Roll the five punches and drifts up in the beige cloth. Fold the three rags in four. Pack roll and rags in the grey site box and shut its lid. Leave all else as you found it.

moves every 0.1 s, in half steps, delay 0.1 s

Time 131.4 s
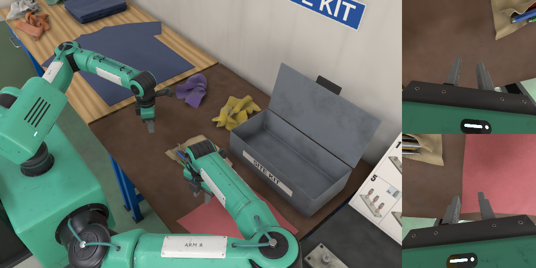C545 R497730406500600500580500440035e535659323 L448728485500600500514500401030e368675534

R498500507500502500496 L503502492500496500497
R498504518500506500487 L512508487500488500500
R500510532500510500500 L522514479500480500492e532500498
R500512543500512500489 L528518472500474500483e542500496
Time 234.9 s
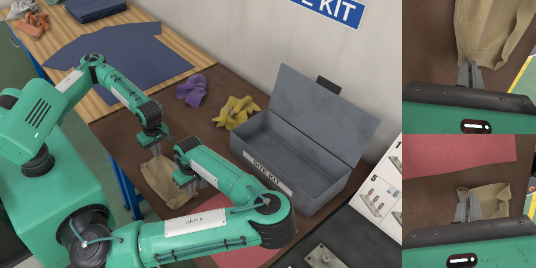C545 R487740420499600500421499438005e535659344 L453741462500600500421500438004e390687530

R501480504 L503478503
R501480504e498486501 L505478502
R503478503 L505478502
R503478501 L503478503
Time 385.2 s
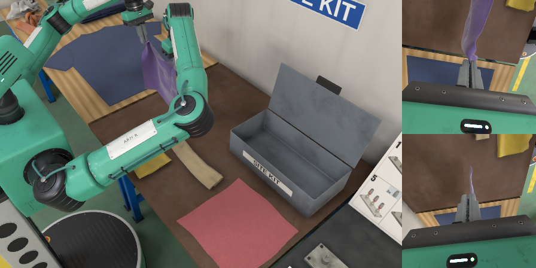C545 R476671505491599511422500438003e491641409 L441671550513598483421500438003e350657572

hold
hold
hold
hold
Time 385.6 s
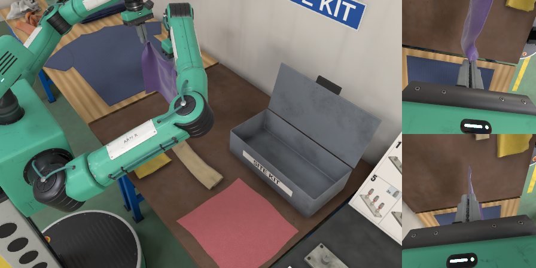C545 R476671505491599511422500438003e491641409 L441671550513598483421500438003e350657572

hold
hold
R495498493 L493498494
R489498489 L487498490
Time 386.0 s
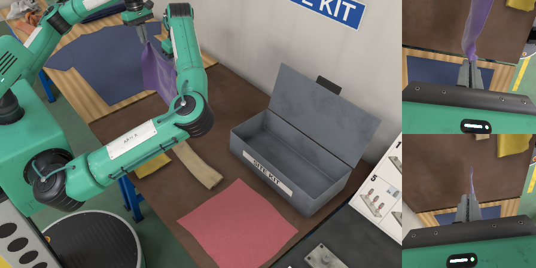C545 R476671505491599511422500438003e491641409 L441671550513598483421500438003e349657572

R482498481 L478500483
R475500474501500502500 L472500479
R470500469 L466500475
R467500466503502501500 L463500472
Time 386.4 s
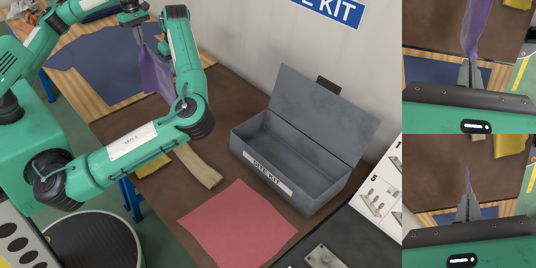C545 R471671501491599511422500438003e492641405 L436672547514598484421501438003e345658573

R464500463e506496472 L458502469
R463498461501500502500e506494472 L455502468
R463498461501500502500 L456500470501500502500
R465500465 L460500470
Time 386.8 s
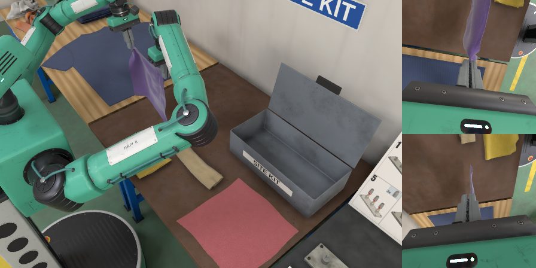C545 R465671494491599512421500439003e493640400 L428672541514598484421501438003e340659574

R470500469501500502500 L466500473
R476500471 L470500478
R481500479501500502500 L478500483
R488498485 L485500489
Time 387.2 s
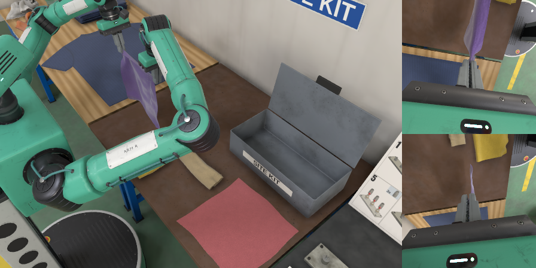C545 R458672487490599513421500439003e494640395 L420673536513598484421500438003e334659575

hold
hold
R499500498 L499498498
hold
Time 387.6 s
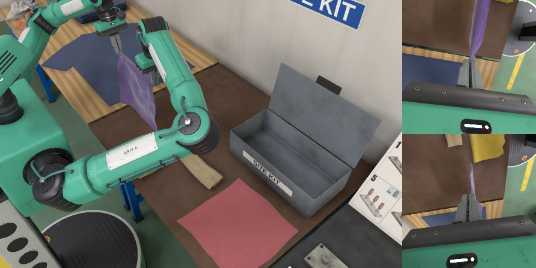C545 R456672486489598514421500439003e495640394 L418673535513598484421500438003e333659575

hold
hold
hold
hold
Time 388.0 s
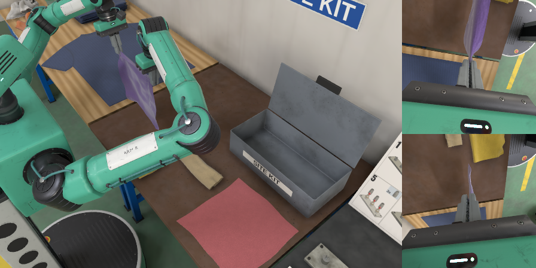C545 R456672486489598513421499439003e495640394 L418673535513598484421500438003e333659575

hold
hold
hold
hold
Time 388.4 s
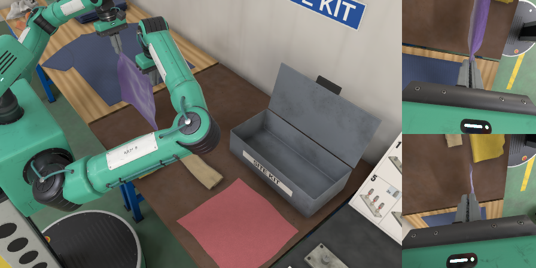C545 R456672486489598513421499439003e495640394 L418673535513598484421500438003e333659575

hold
hold
hold
hold
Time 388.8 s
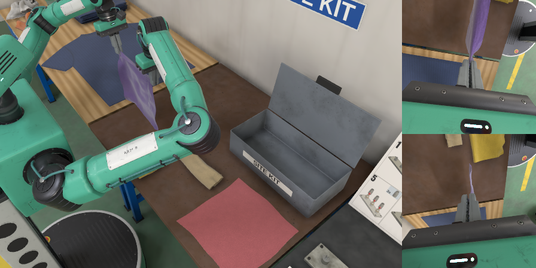C545 R456672486489598513421499439003e495640394 L418673535513598484421500438003e333659575

hold
hold
hold
hold
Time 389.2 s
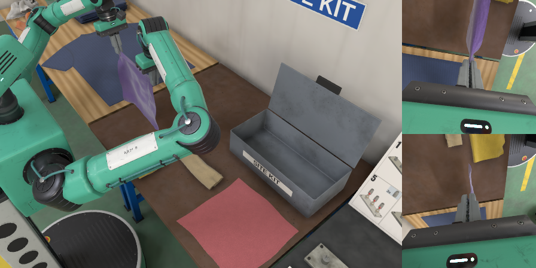C545 R456672486489598513421499439003e495640394 L418673535513598484421500438003e333659575

hold
hold
hold
hold
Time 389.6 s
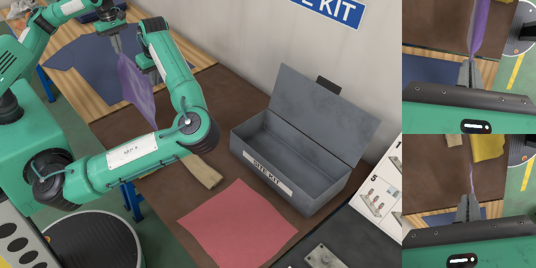C545 R456672486489598513421499439003e495640394 L418673535513598484421500438003e333659575

hold
hold
hold
hold
